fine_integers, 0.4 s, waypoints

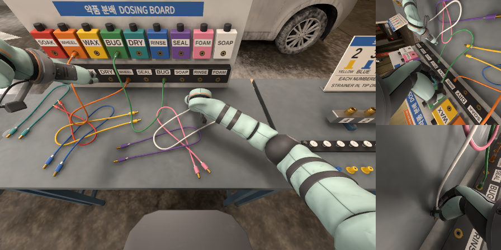R 647 -45 847, 63 -50 -59, 44 86 -27, 7, tips 13 31 105, 15 50 92, 3 51 104. L 500 303 1075, 69 41 -60, -31 91 27, 0, tips 15 -31 91, 15 -47 92, 5 -36 63. Base. Head 0 45. Camera 155 2 1328, 58 0 -81, 0 -100 0
64672,-4493,84739,3782,22316,-5568,672,1254,3086,10467,1536,4971,9229,264,5065,10409,50036,30265,107497,-2227,22441,4814,0,1485,-3135,9056,1543,-4720,9165,532,-3628,6260,0,0,0,4,7850

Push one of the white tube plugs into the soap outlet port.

64257,-4089,88282,2973,22427,-5165,0,1137,4471,9963,1538,4810,9152,348,4379,10064,50032,30255,107509,-2222,22431,4826,0,1496,-3162,9097,1528,-4740,9197,527,-3626,6268,-7,-3,-1,3,7850
